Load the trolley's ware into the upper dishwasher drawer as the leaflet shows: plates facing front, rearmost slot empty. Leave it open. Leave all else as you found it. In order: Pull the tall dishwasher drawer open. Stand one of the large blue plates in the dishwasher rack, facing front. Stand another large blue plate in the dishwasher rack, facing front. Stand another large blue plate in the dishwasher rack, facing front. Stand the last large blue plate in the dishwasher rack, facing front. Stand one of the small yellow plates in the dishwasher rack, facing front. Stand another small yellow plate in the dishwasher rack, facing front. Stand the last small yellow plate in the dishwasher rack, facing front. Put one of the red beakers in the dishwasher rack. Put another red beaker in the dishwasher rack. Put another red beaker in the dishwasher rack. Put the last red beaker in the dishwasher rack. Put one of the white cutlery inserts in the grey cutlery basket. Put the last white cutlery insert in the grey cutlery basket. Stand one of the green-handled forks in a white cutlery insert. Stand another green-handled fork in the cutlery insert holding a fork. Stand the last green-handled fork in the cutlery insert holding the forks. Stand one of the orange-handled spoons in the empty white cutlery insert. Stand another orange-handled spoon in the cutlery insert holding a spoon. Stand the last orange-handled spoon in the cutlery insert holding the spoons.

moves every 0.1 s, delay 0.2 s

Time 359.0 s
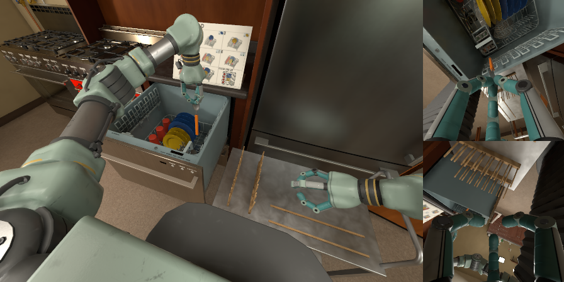C549 R564615305437566540447501415033t500475633i521512633m479513633e641565224 L481598391500600499534501594001t500509647i506495645m493495645e433555341 E520548

L495560500
L496554500
L497545500
L498537499
L500526498
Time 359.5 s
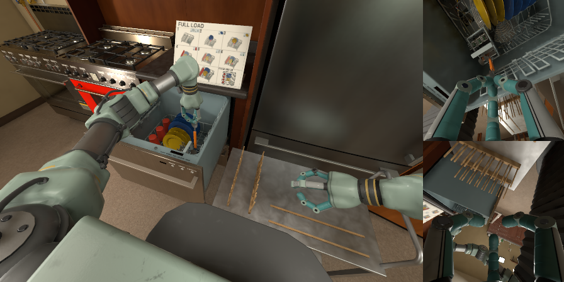C549 R563615305437566540447501415033t500475633i521512633m479513633e641565224 L478625392500600500535500594001t500509647i506495645m493495645e432574339 E520548

L500514498
hold
hold
L499498499
hold
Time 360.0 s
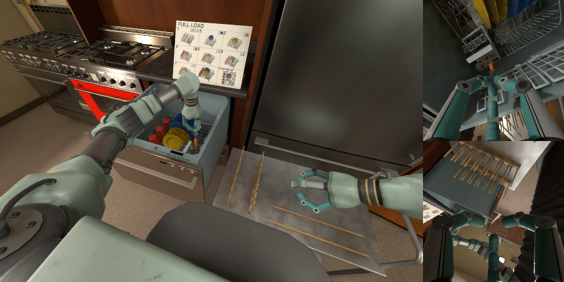C549 R563615305437566540447501415033t500475633i521512633m479513633e641565224 L478637392500600500535500594001t500509647i506495645m493495645e433580337 E520548

hold
L497503497505500498500
L495509494510500496500
L494517494509500496500
L497522496
L499528497502497499500
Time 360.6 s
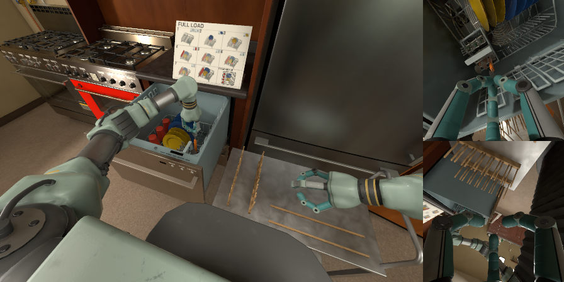C549 R563616305437566540447500415033t500475633i521512633m479513633e641565224 L476639391503600507535493593001t500509647i506495645m493495645e429582335 E520548

L501531497502494500500
L502533495503488501500
L503534493504483501500
L502535493504483501500
L501535494503486501500
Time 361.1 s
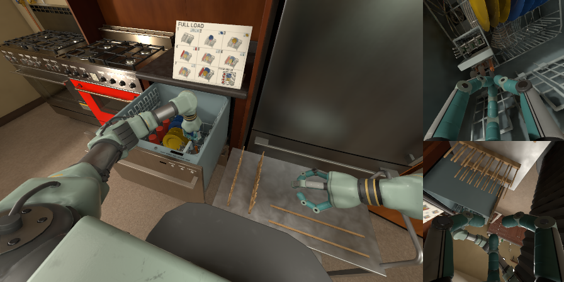C549 R563616305437566540447500415033t500475633i521512633m479513633e641565224 L477652390503599512526488596001t500509647i506495645m493495645e427590332 E520548

L500532498502490500500
L500528499501494500500t500490494
L499518500t500493496i494505496m506505496
Lt500499498i501502499m500501499
Lt500504500i506499502m495499502
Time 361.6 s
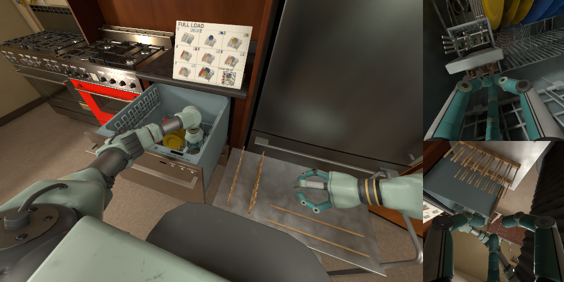C549 R564616305437566540447501415033t500475633i521512633m479513633e641565224 L477668389499599515508485599001t500510647i506495645m493495645e430597329 E520548

Lt500504500i506498502m494498502
Lt500503500i506498502m494498502
L499497499m497499501
L500486499i501500500
L500471499t500504500i504498500m497498500
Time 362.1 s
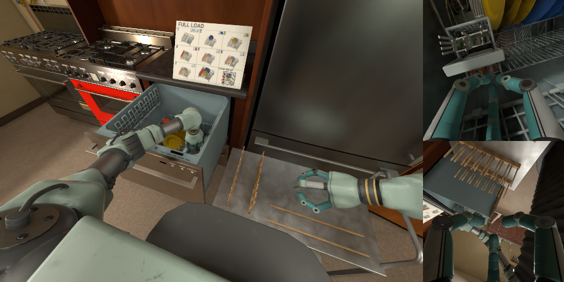C549 R563615305437566540447501415033t500475633i521512633m479513633e641565224 L477669389499599515508485598012t500514647i512493647m488493647e431598328 E520548

L501456499t500506500i506497500m495497500
L501448499i505497500
L502442498t500503500
L502438498
L502436496m498499500
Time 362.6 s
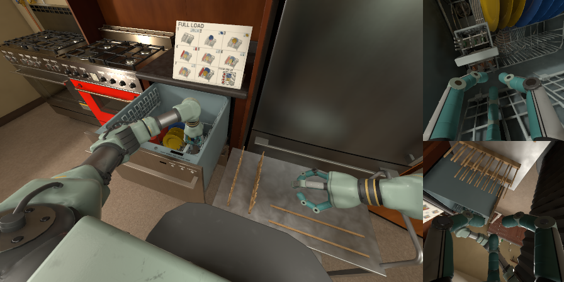C549 R563615305437566540447501415033t500475633i521512633m479513633e641565224 L478654389499599516508484598024t500520646i517490647m483490647e427593330 E520548

L499437494499500501500
L492439489498501502500
L485442484497501503500
L476447478497502503500
L469452474496502504500
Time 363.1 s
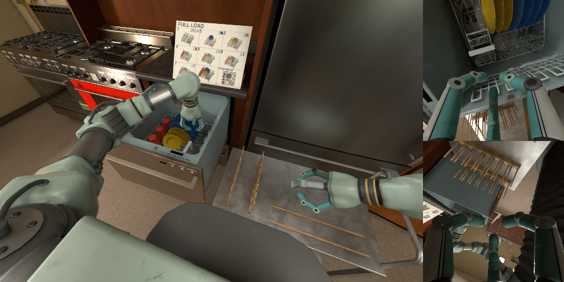C549 R563616305437566540447500415033t500475633i521512633m479513633e641565224 L477626387498599515509486599026t500521646i518490647m481489647e423579335 E520548

L464458470496503504500
L461461469495503505500
L461464468495503505500
L462465469495503506500
L467470473495503505500
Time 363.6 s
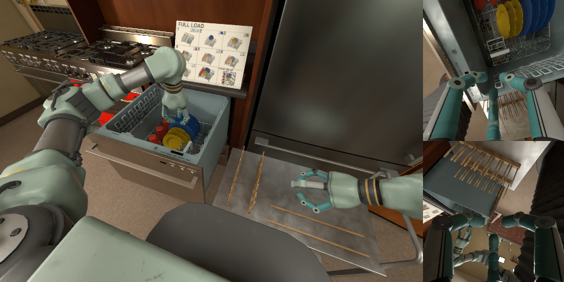C549 R564615305437566540447501415033t500475633i521512633m479513633e641565224 L463606375493599510514491599026t500521646i518490647m481489647e410563333 E520548

L475476478496502504500
L485486487
hold
hold
L500499499
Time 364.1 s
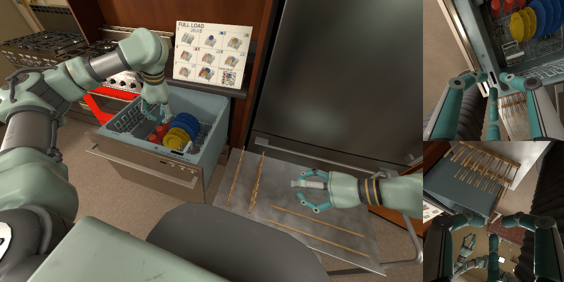C549 R564615305437566540447501415033t500475633i521512633m479513633e641565225 L451596365487599505517497598026t500521646i518490647m481489647e399552328 E520548

hold
hold
hold
hold
hold
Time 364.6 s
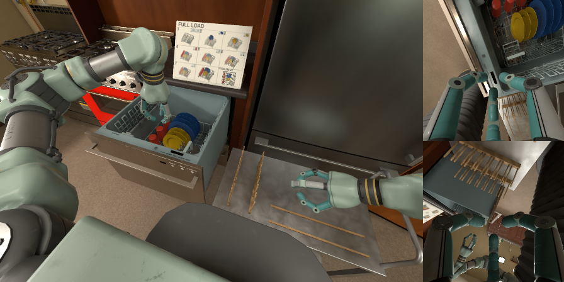C549 R564616305437566540447501415033t500475633i521512633m479513633e641565224 L451596365487599505517498598026t500521646i518490647m481489647e399552328 E520548

hold
hold
hold
hold
hold
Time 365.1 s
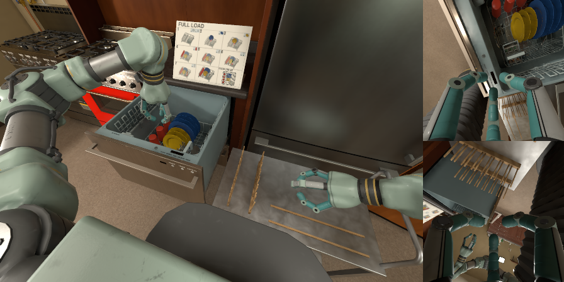C549 R564615305437566540447501415033t500475633i521512633m479513633e641565224 L451596365487599505517498598026t500521646i518490647m481489647e399552328 E520548

done
